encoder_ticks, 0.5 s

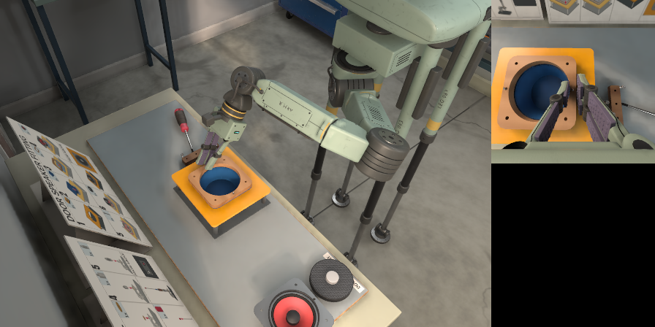R joints -56 103 72 131 102 88 -78, 695 -66 100, 57 2 -82, 1 -100 -1, 13. Torso joints 607. Base. Camera 1056 568 921, -40 -52 -75, -79 61 0
1406,3222,2863,3540,3213,3049,1166,13,607,0,0,2048

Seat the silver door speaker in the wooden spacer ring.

1406,3229,2848,3532,3198,3055,1174,24,607,0,0,2048
